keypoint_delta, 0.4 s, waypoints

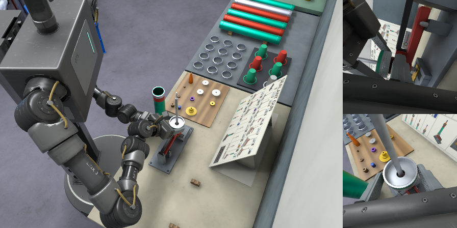R -6 994 655, 64 57 51, 62 0 -78, 73. L -47 1030 641, 89 0 -46, 0 100 0, 0. Base. Camera 1109, -2 82 58, 100 2 0

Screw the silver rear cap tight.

R559501465359499517424500620 L500500500500500500500500500 B500500500
